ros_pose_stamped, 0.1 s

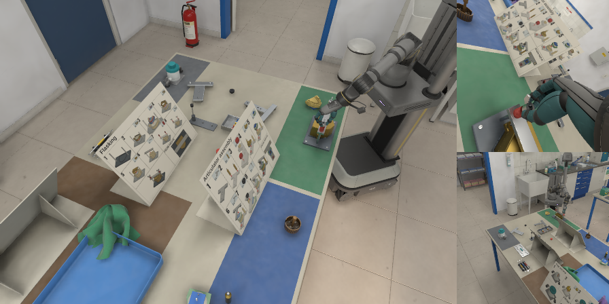R 619 261 141, 0 0 -100, 98 -22 0, 12, tips 13 27 104, 18 51 105, 3 51 104. Base. Camera 1255 1003 1032, -18 -61 -77, -96 29 -1
pose: {position: {x: 0.6185, y: 0.2607, z: 0.1414}, orientation: {x: 0.781, y: 0.624, z: 0.002, w: 0.001}}
gripper: {position: 0.0115}
thumb: {thumb_x: 0.0125, thumb_y: 0.0268, thumb_z: 0.1044}
index: {index_x: 0.0184, index_y: 0.0507, index_z: 0.1051}
middle: {middle_x: 0.0031, middle_y: 0.0513, middle_z: 0.1042}
base: {forward: 0.0000, left: 0.0000, turn_left: 0.000}

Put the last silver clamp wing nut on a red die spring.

pose: {position: {x: 0.6181, y: 0.2609, z: 0.1396}, orientation: {x: 0.781, y: 0.624, z: 0.001, w: 0.000}}
gripper: {position: 0.0139}
thumb: {thumb_x: 0.0126, thumb_y: 0.0259, thumb_z: 0.1044}
index: {index_x: 0.0184, index_y: 0.0519, index_z: 0.1052}
middle: {middle_x: 0.0032, middle_y: 0.0524, middle_z: 0.1043}
base: {forward: 0.0001, left: 0.0001, turn_left: 0.000}
